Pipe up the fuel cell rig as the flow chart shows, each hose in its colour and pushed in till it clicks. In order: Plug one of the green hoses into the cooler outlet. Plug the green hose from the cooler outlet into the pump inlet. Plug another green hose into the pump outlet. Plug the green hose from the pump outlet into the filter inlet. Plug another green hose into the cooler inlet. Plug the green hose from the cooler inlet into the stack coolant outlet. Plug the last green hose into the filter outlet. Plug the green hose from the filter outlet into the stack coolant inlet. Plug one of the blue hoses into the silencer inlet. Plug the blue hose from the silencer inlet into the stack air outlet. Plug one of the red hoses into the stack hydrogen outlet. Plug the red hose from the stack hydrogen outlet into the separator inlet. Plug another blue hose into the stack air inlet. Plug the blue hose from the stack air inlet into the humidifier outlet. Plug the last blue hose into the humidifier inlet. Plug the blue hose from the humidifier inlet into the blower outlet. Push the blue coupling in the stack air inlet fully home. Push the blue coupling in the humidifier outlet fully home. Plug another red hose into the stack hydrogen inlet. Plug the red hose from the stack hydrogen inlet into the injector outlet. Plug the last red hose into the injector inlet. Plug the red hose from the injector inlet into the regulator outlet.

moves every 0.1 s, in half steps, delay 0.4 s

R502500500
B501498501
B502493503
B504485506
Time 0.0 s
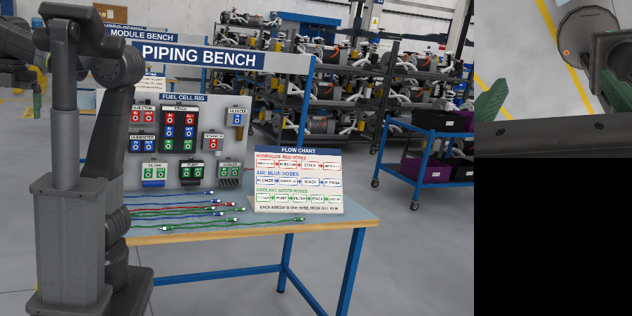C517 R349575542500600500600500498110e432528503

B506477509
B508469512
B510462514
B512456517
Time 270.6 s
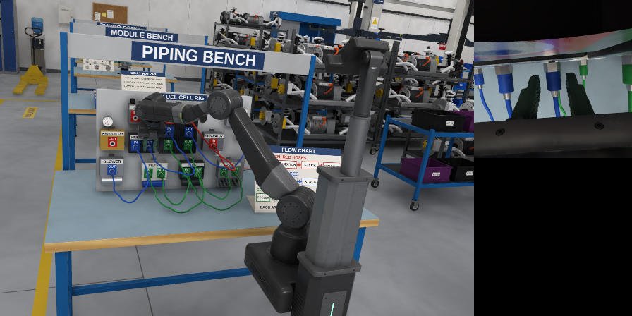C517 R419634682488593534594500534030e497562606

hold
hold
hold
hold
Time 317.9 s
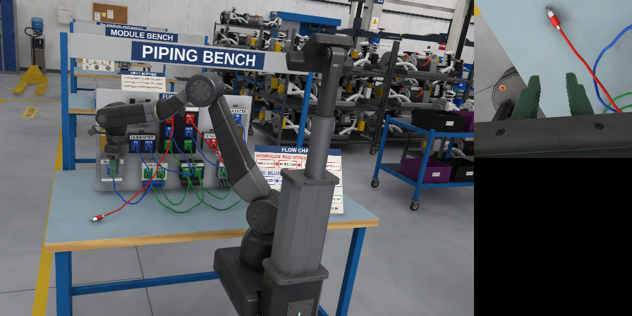C517 R399644607499600502493498600030e475550570

R512542522498486501500
R513522512
R506506502500498500500
hold
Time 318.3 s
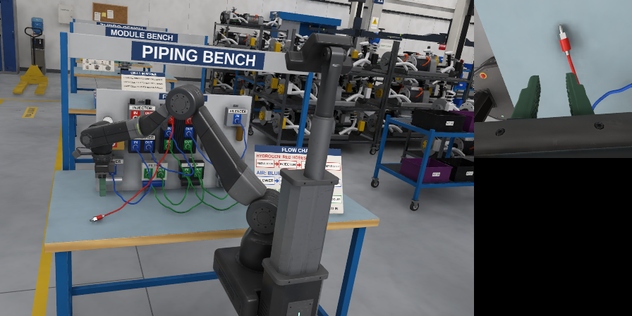C517 R392661608503600502468499595030e465559573

hold
R496508505497502510503
R491520510494504519500
R486532510491506524500
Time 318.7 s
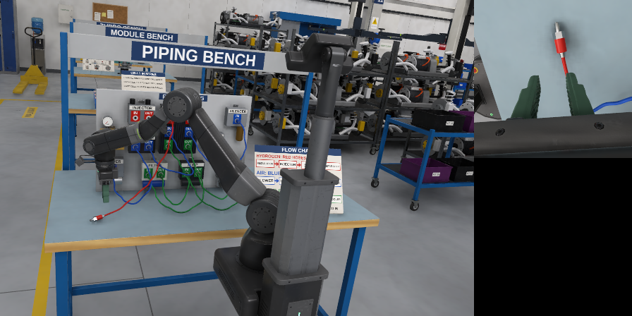C517 R394665610503600501464500593030e464560574

R485542508491506522500
R488546505495504515500
R494540500498502508500
R499522498
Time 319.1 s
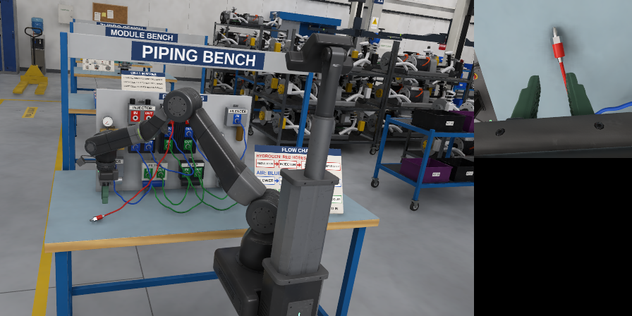C517 R392668612494600498465500594031e465560577

hold
R502498499
hold
R501502498
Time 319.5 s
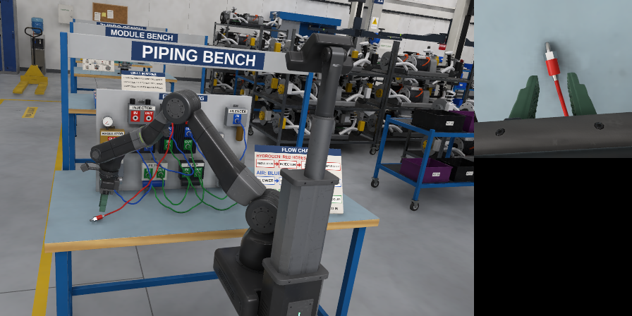C517 R389677612485599495468500595033e463563579

R499516498501502498500
R497532497
R496534499
R498524499
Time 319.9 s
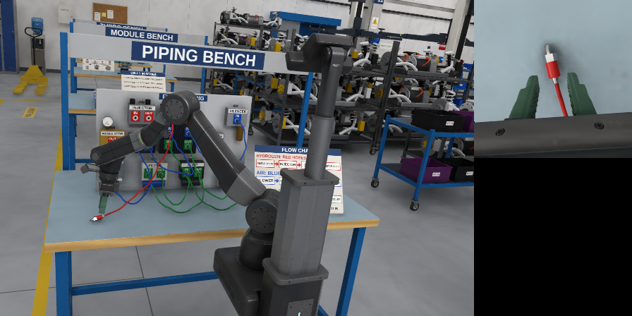C517 R389678612485599495468500595033e463563579

R501516498
R501508498
R502504499
hold
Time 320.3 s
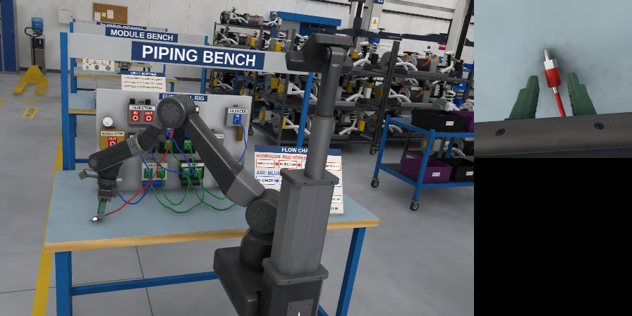C517 R388684612486599495469500595033e459567579

hold
R502498499502502501467
hold
R502496499500500500500
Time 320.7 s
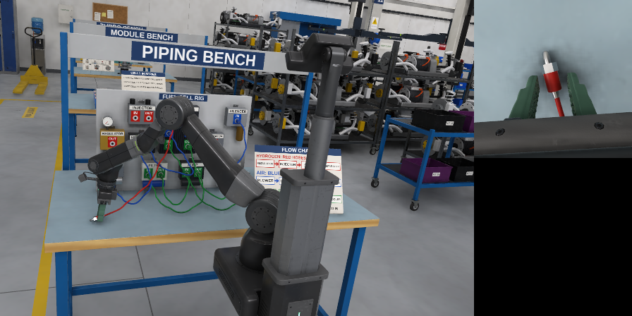C517 R388686612486599495469500595033e459568579

hold
hold
hold
hold
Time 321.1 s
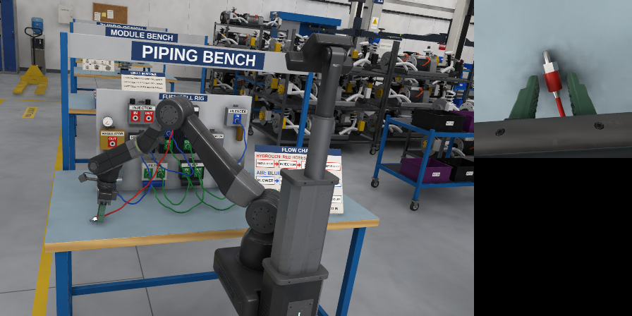C517 R388686612486599496469500595025e459568579

hold
hold
hold
hold
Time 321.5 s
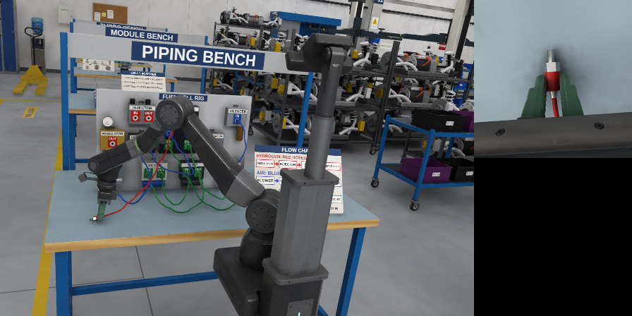C517 R388686612486599495469500595016e459568579

R488476490502506499500
R474452482504512499500
R459440475508522500500
R451440481508532500500
R460426502506536500500
R475406526503534503500
R490394541500534506500
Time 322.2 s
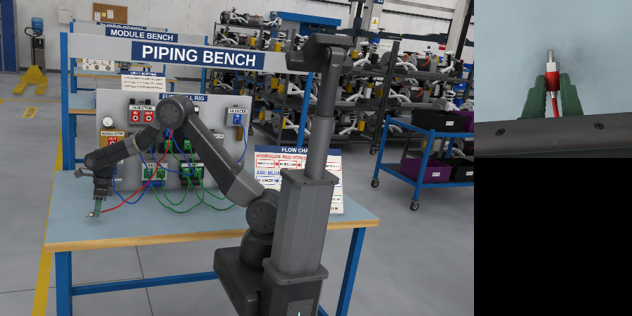C517 R383678609486599500478497597016e459566575

R499396546500536506500
R506402548501538504500
R512404550501538504500
R523408555502536507500
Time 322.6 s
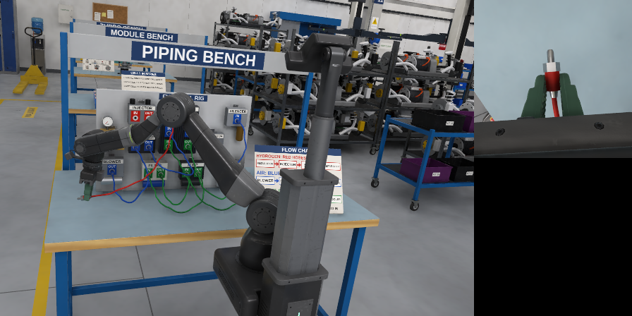C517 R376660613485599506504494600016e462563574

R535412559502536509500
R544420561502538509500
R551426566502538507500
R557434567504536507500
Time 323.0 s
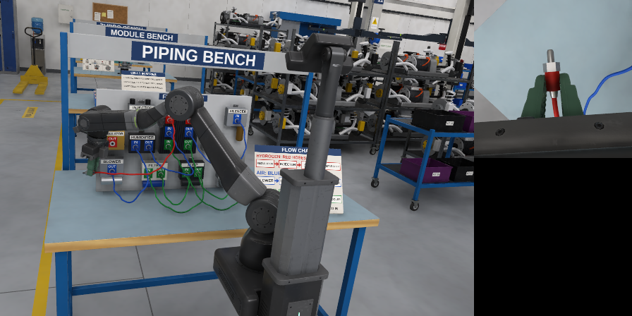C517 R378640624483598511531494595016e468557577

R563440569503536509500
R567446568504538507500
R570450571506538508500
R570450571506536508500
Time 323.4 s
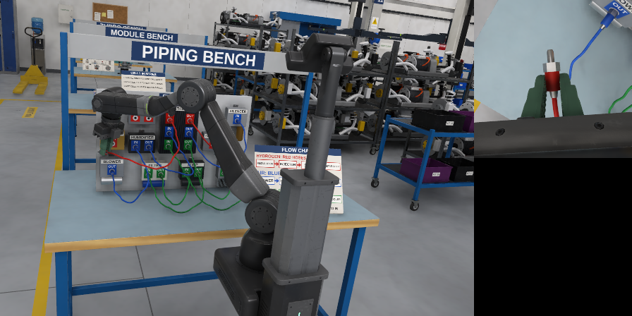C517 R388624638481597518556496583016e477551580

R572450572506536508500
R573452570506538506500
R570456567506538506500
R563460561507532504500
